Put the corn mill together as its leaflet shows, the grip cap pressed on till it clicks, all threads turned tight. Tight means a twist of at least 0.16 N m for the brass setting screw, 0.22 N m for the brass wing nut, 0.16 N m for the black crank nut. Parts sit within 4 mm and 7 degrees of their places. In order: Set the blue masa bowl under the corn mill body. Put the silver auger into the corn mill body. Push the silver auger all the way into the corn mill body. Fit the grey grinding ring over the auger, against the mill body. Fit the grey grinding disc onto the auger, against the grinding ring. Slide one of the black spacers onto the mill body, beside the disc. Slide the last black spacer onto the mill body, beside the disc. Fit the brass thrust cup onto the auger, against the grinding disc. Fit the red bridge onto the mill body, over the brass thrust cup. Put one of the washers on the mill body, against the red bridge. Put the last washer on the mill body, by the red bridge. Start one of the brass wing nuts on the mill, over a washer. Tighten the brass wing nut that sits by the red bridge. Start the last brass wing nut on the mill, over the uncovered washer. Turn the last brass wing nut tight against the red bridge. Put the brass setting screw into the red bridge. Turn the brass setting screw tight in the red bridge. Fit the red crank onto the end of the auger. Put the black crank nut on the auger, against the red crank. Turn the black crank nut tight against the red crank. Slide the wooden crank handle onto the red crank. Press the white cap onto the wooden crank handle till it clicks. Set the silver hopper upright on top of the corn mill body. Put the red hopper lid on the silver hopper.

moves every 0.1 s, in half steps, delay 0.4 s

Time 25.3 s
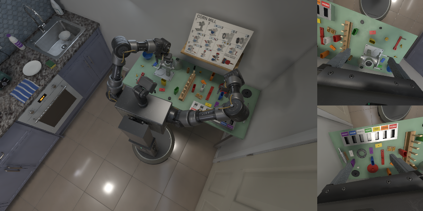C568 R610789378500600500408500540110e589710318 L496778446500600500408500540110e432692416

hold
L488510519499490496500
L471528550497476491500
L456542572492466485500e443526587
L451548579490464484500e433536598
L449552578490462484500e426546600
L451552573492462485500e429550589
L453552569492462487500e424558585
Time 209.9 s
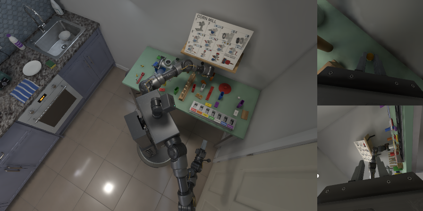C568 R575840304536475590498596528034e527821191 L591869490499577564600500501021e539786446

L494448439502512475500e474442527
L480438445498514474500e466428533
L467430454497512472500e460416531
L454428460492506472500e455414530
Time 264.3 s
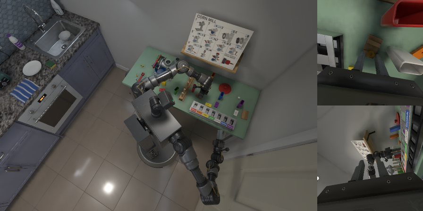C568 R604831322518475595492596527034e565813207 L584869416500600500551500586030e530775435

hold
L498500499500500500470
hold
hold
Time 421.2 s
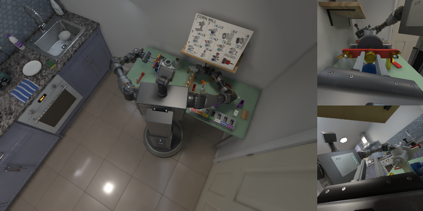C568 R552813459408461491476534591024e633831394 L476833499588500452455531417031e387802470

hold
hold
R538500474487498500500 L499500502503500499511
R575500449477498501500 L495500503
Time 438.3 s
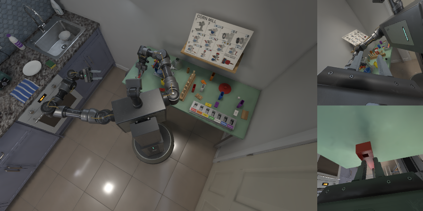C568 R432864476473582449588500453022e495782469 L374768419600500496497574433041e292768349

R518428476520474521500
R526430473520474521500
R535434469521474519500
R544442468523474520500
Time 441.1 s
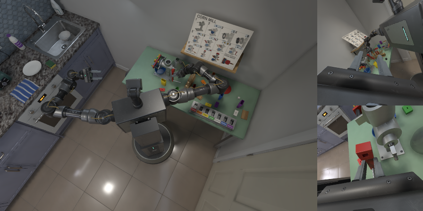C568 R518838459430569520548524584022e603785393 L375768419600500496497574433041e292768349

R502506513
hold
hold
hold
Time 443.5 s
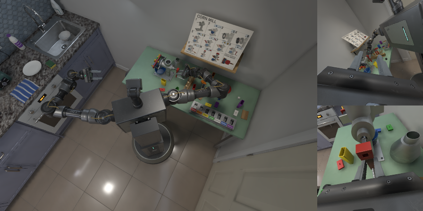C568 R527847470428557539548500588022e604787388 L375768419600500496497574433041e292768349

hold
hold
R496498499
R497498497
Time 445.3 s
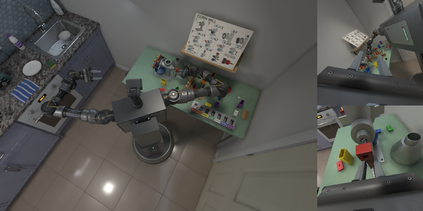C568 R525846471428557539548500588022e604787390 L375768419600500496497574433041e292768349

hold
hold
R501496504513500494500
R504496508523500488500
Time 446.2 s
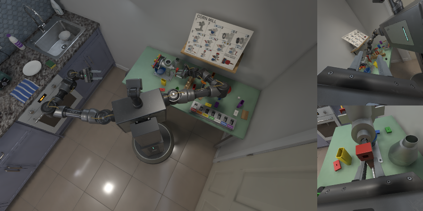C568 R526847472430557544548492587022e604787389 L375768419600500496497574433041e292768349

R499496502
hold
R498494499
hold
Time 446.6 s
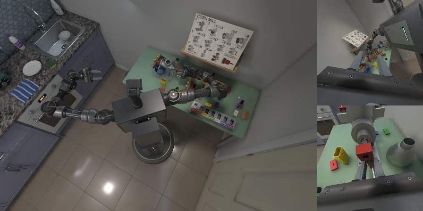C568 R526847473431556546548488587022e604787389 L375768419600500496497574433041e292768349

R497494497
R497496497
R497498497
hold
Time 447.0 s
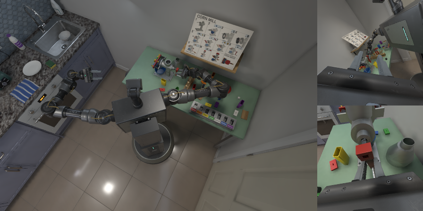C568 R526847473431557545548488587022e604787389 L375768419600500496497574433041e292768349

R498498499
hold
hold
R496498494487500506500
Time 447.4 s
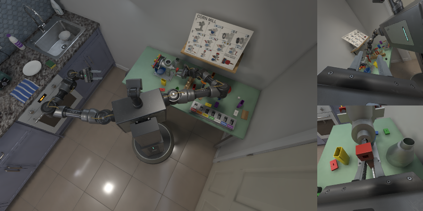C568 R526846473431556545548488587022e604787389 L375768419600500496497574433041e292768349

R493498489477500513500
R490498484470500515500
R490498484472500516500
R493498489480500510500e498506508
R497500497
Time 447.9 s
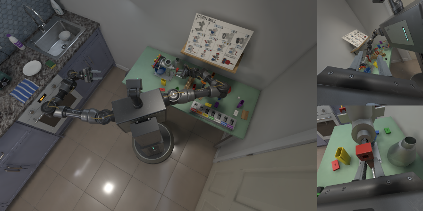C568 R525846472429557542548494588022e604787389 L375768419600500496497574433041e292768349

hold
R499500502
R499498502
hold
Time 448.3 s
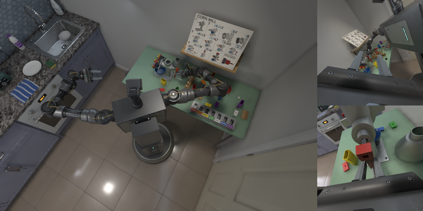C568 R524846470424556533548513587022e604787392 L375768419600500496497574433041e292768349

R499496502
R500494500
R498494499
R497496497
hold
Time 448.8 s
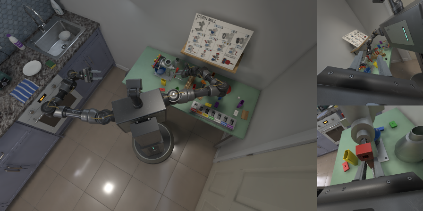C568 R524847470424556533548513587022e603787392 L375768419600500496497574433041e292768349

R497498497
R498498499
hold
R499498502
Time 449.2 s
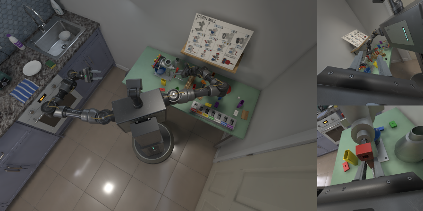C568 R524846470424557533548513587022e603787392 L375768419600500496497574433041e292768349

hold
hold
hold
R503498503513500494500
R508498507523500488500
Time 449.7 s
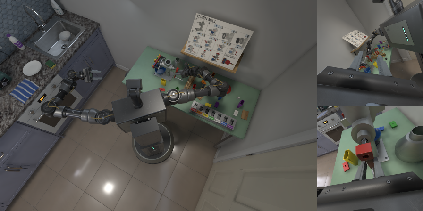C568 R524847470424556533548513587022e603787392 L375768419600500496497574433041e292768349

R509498505518500491500
hold
R502496501502500501500
hold
hold
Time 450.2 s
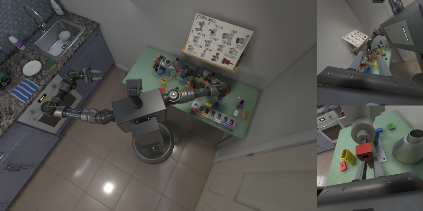C568 R525847471427557537548504588022e604788390 L375768419600500496497574433041e292768349

R496498499
R494498500500502500500
hold
hold
hold
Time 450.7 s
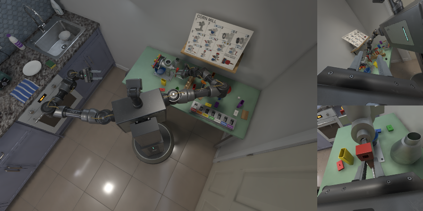C568 R525847471428557539548501588022e604788390 L375768419600500496497574433041e292768349

R501498498
R505498497
hold
hold
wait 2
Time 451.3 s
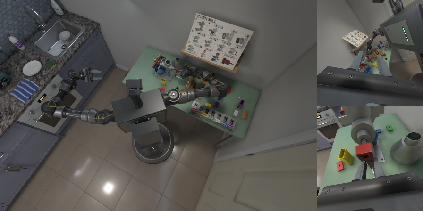C568 R525847471428557540549501587022e604788390 L375768419600500496497574433041e292768349

hold
hold
hold
R501498498
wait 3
R500498500
R499498502502498501500
R496498505
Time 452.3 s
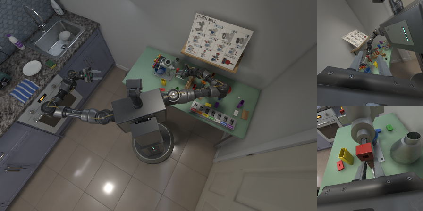C568 R526847471428557539548501587022e604788389 L375768419600500496497574433041e292768349

R496498505
hold
hold
R498498499
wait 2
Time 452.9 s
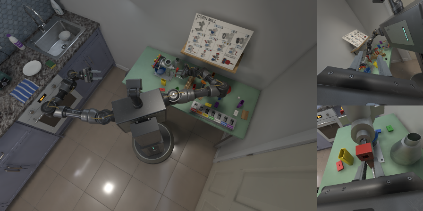C568 R525847472427557539548500588022e604787391 L375768419600500496497574433041e292768349

R497498501
R496498501
hold
hold
hold
R499498497
R502498494
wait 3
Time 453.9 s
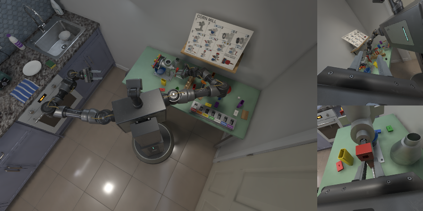C568 R525847472427556539548500588022e604787391 L375768419600500496497574433041e292768349

R499498502498500499500
R495500503
hold
hold
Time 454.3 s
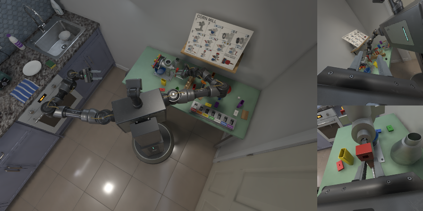C568 R525847471428557539548500588022e604787390 L374768419600500496497574433041e292768349

R498498499
hold
hold
R503496499
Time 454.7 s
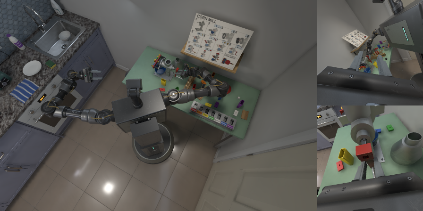C568 R525847472428557539548501588022e604787391 L375768419600500496497574433041e292768349

R505496497
hold
R503498499500502500500
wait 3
R496496501
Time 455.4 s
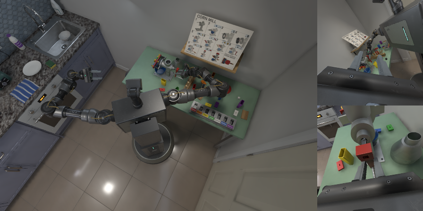C568 R525847471428557539548501588022e604787390 L374768419600500496497574433041e292768349

R493494502502498501500
R493494502
hold
hold
hold
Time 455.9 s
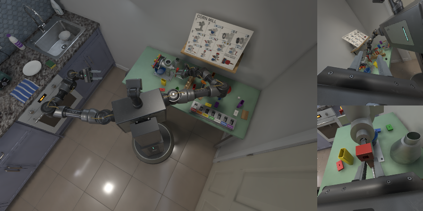C568 R525847471428558539548501587022e604787390 L375768419600500496497574433041e292768349

R499498497
R501498496
hold
R503498497
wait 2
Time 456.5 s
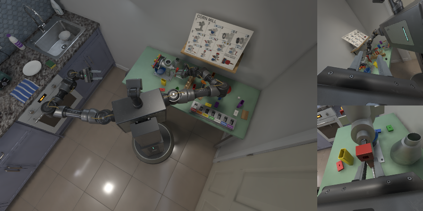C568 R525846472428557539548500588022e604787391 L375768419600500496497574433041e292768349

hold
R497498501
R495500503
R495500503
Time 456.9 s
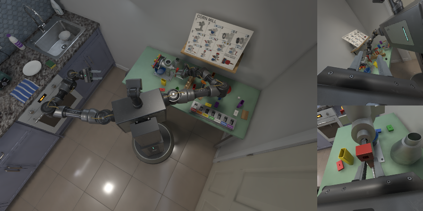C568 R525847471428557539548500588022e604787390 L374768419600500496497574433041e292768349

hold
hold
hold
R501496498
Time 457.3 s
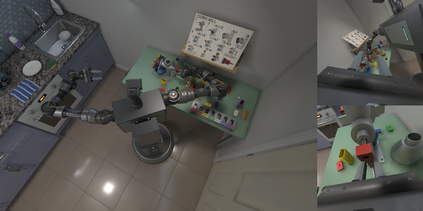C568 R525847472428557539548500588022e604787391 L375768419600500496497574433041e292768349

R503496497
R503496497500502500500
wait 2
R498496499499498502500
R496496499
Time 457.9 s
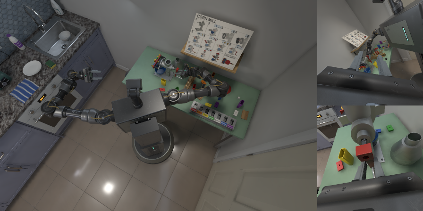C568 R525847471428557539548500588022e604787391 L375768419600500496497574433041e292768349

R496494499
hold
R498496499
hold
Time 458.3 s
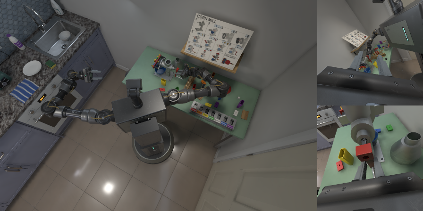C568 R525847471428557539548501588022e604787390 L375768419600500496497574433041e292768349

hold
R499498497
R499498496
R499500496
R501502498
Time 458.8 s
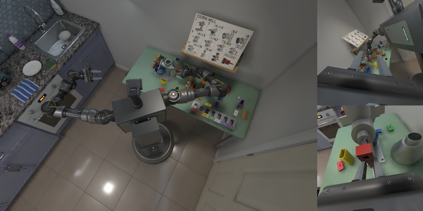C568 R525846471428557539548501588022e604787391 L375768419600500496497574433041e292768349

R501502503
R503500505
R504496506
R503494503
R500492500
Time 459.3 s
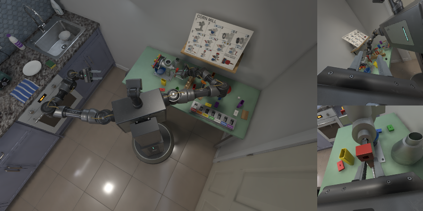C568 R525847471428557539548501588022e604787391 L374768419600500496497574433041e292768349

R499492497
R497494495
R498494493
R498498493
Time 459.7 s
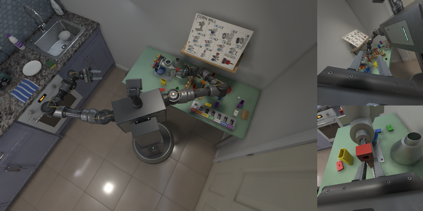C568 R525847472428557539548501588022e604787391 L375768419600500496497574433041e292768349

R497500495
R499500497
R501498503
hold
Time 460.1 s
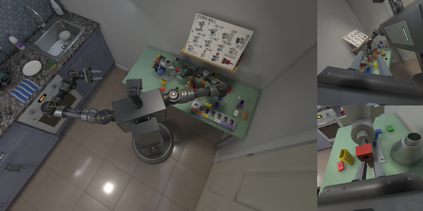C568 R525846471428557539548501588022e604787391 L375768419600500496497574433041e292768349

hold
hold
R503496503513500494500
R506496508525500487500
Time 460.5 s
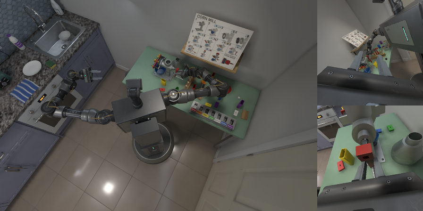C568 R525847471428557539548501588022e604787391 L375768419600500496497574433041e292768349

R507496511530500485500e502510482
R505496510530500486500
R504496508520500492500
R501498503
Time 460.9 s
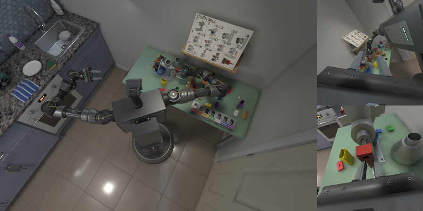C568 R525847472428557539548500588022e604787390 L375768419600500496497574433041e292768349

R501500503
R501500503
R502498501
R502494501
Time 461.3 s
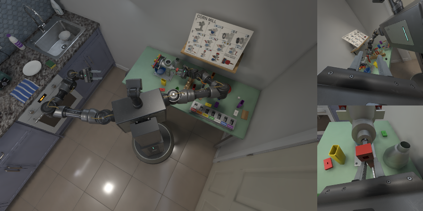C568 R526846474434555551546477586022e604788388 L375768419600500496497574433041e292767349

hold
R499494497
hold
R497496497
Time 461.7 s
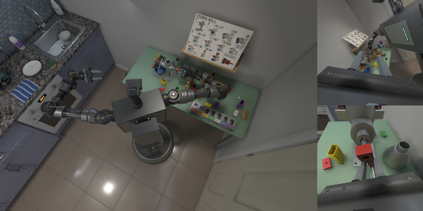C568 R526847474434555551546477586022e604788388 L375768419600500496497574433041e292767349

hold
R499498496
R499498497
R500498500
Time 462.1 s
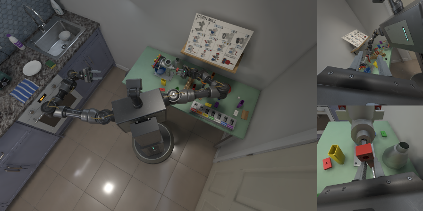C568 R526846474434556551546477586022e604788388 L375768419600500496497574433041e292768349

hold
hold
hold
R498498493489500507500
R494498487477500512500
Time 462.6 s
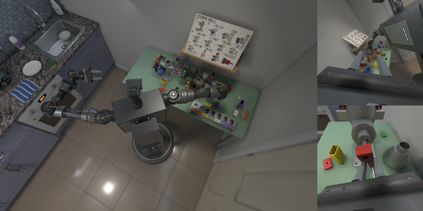C568 R526846474434555551546477586022e604788388 L375768419600500496497574433041e292767349

R492498485470500515500
R490498484469500517500
R493498483471500518500
R493496483471500518500
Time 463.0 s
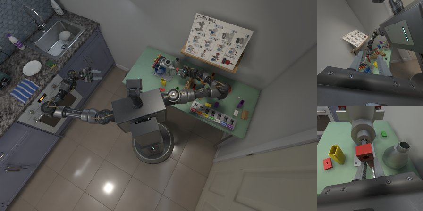C568 R526846474433556549547480586022e604788388 L375768419600500496497574433041e292767349

R493496483470500515500
R492496485472500514500
R494498492482500509500
R499500497
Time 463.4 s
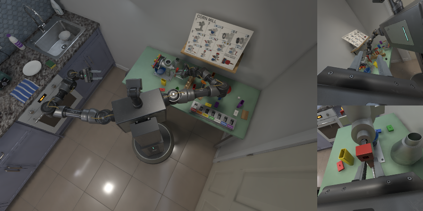C568 R525846471427557537548504588022e604787391 L375768419600500496497574433041e292768349

hold
R501498503
R501498503
R501496503
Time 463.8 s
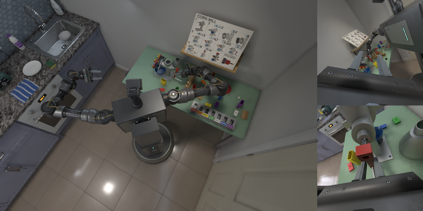C568 R523846468421555527546524585022e603787393 L375768419600500496497574433041e292767349

hold
R501494498
R499494497
R499494496
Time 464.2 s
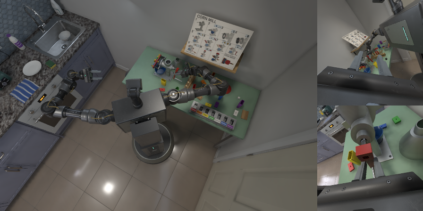C568 R523846469421555527546525585022e603787394 L375768419600500496497574433041e292767349

R499498496
hold
hold
R500498500499500502500
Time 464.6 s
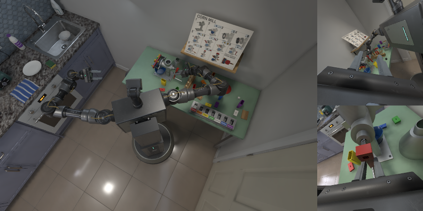C568 R523846469421556527547525585022e603787394 L375768419600500496497574433041e292768349

hold
hold
R500498500
hold
